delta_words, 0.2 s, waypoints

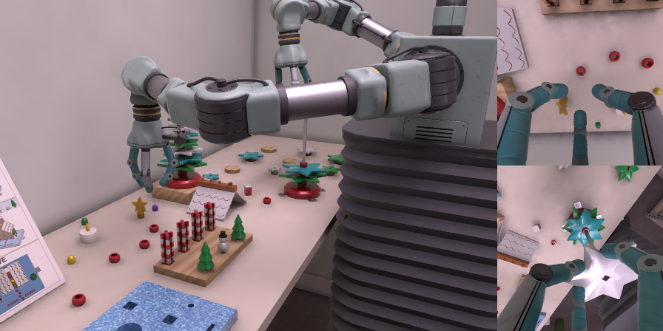R 128 176 1184, 10 99 -5, 90 -11 -43, 38, tips 0 -1 143, 35 18 146, -36 18 146. L -221 331 905, 0 100 0, 4 0 -100, 36, tips 0 26 146, 23 -13 146, -23 -13 146. Base. Camera 455, 0 30 95, 100 -1 0

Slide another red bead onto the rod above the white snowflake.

R down 11 away 2 tipaway 0 close 15t500501499i482497496m518497496 L left 1 down 21 near 1 tipaway 0 close 1t500500500i501500500m499499500 B500500500
